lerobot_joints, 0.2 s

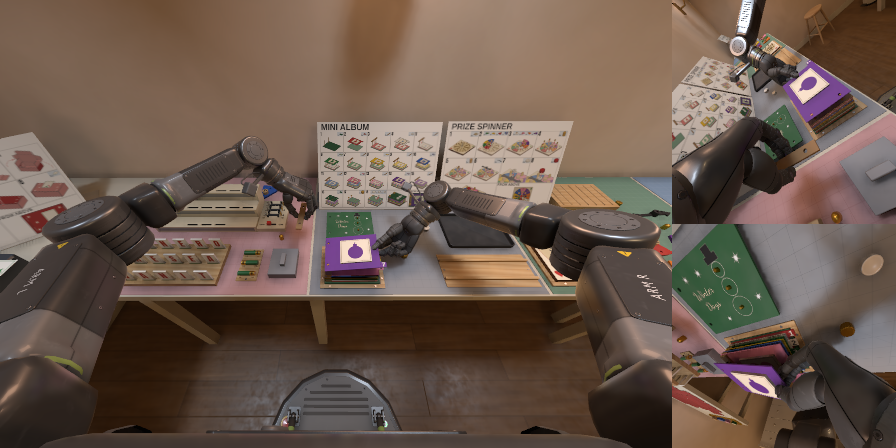R joints 78 36 -103 64 141 -76 73, 453 -110 83, -49 87 -5, -1 -6 -100, 0, tips 14 40 124, 23 54 125, 6 53 125, -10 43 56, -22 41 51. L joints 78 29 -80 65 110 -68 -62, 553 103 115, 0 -1 -100, 0 100 -1, 15, tips 15 -31 124, 23 -60 125, 6 -62 125, -10 -41 61, -21 -40 55. Torso joints 313. Base. Head 0 47. Camera 86 0 601, 66 0 -75, 0 -100 0
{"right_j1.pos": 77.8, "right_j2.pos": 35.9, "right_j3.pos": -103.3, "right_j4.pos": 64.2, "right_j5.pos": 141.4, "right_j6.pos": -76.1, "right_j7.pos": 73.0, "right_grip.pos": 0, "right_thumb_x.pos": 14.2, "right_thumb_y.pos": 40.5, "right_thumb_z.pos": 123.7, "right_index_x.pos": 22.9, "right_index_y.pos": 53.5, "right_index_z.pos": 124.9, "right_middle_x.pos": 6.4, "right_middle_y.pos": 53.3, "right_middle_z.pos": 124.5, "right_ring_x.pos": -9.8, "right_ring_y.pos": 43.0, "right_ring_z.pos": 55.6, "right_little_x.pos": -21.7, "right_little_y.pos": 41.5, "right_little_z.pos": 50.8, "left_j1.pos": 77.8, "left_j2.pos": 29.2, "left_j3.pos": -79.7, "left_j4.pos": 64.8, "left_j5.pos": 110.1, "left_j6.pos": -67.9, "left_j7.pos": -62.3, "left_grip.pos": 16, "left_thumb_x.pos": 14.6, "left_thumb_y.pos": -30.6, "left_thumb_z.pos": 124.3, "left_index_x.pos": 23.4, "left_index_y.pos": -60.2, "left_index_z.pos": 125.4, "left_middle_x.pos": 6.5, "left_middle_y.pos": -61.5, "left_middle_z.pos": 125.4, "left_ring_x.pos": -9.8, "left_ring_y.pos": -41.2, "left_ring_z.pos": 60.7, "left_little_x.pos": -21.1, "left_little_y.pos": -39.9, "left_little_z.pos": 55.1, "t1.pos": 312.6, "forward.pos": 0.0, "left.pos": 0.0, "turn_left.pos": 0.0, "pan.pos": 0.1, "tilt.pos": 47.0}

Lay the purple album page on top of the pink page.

{"right_j1.pos": 77.2, "right_j2.pos": 35.7, "right_j3.pos": -103.2, "right_j4.pos": 63.5, "right_j5.pos": 141.3, "right_j6.pos": -76.0, "right_j7.pos": 72.6, "right_grip.pos": 0, "right_thumb_x.pos": 14.6, "right_thumb_y.pos": 53.3, "right_thumb_z.pos": 118.8, "right_index_x.pos": 21.5, "right_index_y.pos": 46.6, "right_index_z.pos": 121.8, "right_middle_x.pos": 5.8, "right_middle_y.pos": 47.3, "right_middle_z.pos": 121.6, "right_ring_x.pos": -10.1, "right_ring_y.pos": 42.4, "right_ring_z.pos": 55.9, "right_little_x.pos": -21.1, "right_little_y.pos": 40.7, "right_little_z.pos": 51.4, "left_j1.pos": 77.7, "left_j2.pos": 29.2, "left_j3.pos": -79.7, "left_j4.pos": 64.8, "left_j5.pos": 110.1, "left_j6.pos": -67.9, "left_j7.pos": -62.3, "left_grip.pos": 0, "left_thumb_x.pos": 15.6, "left_thumb_y.pos": -41.1, "left_thumb_z.pos": 121.8, "left_index_x.pos": 23.4, "left_index_y.pos": -55.7, "left_index_z.pos": 124.4, "left_middle_x.pos": 6.5, "left_middle_y.pos": -56.9, "left_middle_z.pos": 123.9, "left_ring_x.pos": -10.3, "left_ring_y.pos": -41.7, "left_ring_z.pos": 59.2, "left_little_x.pos": -21.1, "left_little_y.pos": -40.9, "left_little_z.pos": 54.0, "t1.pos": 312.6, "forward.pos": 0.0, "left.pos": 0.2, "turn_left.pos": 0.0, "pan.pos": 0.1, "tilt.pos": 46.9}
